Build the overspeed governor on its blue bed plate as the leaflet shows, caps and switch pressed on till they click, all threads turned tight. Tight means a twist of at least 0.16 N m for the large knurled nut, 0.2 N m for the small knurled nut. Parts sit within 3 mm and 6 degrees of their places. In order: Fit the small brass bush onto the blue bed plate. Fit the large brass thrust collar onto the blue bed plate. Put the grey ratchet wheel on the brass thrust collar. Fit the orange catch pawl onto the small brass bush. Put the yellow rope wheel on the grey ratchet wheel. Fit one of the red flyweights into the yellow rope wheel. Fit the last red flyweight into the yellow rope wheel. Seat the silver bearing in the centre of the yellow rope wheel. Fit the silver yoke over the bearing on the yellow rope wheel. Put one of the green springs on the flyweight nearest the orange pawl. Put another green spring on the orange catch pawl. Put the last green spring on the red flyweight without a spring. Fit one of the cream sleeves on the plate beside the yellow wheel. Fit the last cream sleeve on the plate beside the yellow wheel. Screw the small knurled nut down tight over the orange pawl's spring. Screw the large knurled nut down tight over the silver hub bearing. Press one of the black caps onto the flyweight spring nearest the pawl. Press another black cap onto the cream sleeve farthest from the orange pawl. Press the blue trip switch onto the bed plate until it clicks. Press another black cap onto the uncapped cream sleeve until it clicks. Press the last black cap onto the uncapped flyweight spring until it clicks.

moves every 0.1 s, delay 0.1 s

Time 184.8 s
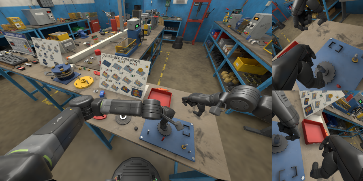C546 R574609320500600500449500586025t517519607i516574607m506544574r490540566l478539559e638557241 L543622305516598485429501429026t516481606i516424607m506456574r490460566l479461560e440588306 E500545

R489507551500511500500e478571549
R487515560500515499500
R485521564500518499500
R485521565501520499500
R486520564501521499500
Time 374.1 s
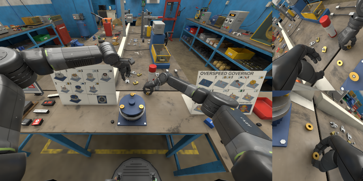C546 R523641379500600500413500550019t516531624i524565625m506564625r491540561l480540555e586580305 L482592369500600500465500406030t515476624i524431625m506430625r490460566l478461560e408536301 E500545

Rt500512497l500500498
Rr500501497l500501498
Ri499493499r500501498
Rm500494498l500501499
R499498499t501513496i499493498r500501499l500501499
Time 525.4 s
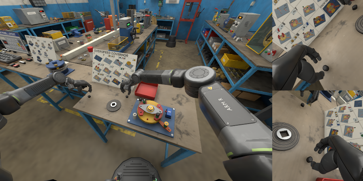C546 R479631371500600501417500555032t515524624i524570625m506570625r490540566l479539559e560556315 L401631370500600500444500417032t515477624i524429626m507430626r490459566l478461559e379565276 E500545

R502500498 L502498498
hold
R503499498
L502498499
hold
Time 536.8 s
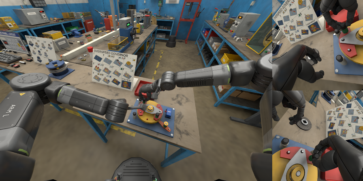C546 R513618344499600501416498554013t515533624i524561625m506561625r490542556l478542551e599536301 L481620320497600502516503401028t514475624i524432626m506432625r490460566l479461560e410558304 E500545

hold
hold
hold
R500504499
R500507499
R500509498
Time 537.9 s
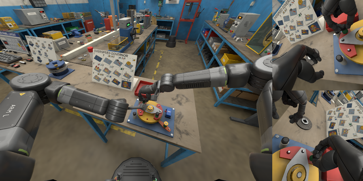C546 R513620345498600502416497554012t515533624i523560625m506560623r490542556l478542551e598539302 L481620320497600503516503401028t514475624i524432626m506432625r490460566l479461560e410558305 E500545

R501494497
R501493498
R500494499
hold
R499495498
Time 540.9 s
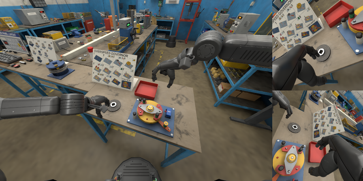C546 R532575337499600501424499565065t515507625i524587626m506587625r490540566l478539560e617522279 L453615319500600500482500402065t515493625i524413626m507413625r490460566l479461560e374551271 E500545

hold
hold
R501499499
hold
R501499499
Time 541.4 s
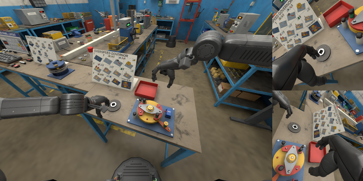C546 R532575337499600500424499565065t515507625i524587626m506587625r490540566l478539560e617522279 L453615319500600500482500402065t515493625i524413626m507413625r490460566l479461560e374551271 E500545

hold
hold
hold
hold
hold
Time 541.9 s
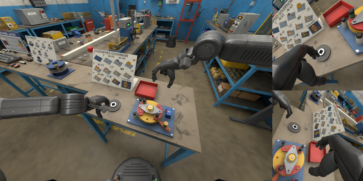C546 R532575337499600500424499565065t515507625i524587626m506587625r490540566l478539560e617522279 L453615319500600500482500402065t515493625i524413626m507413625r490460566l479461560e374551271 E500545

done
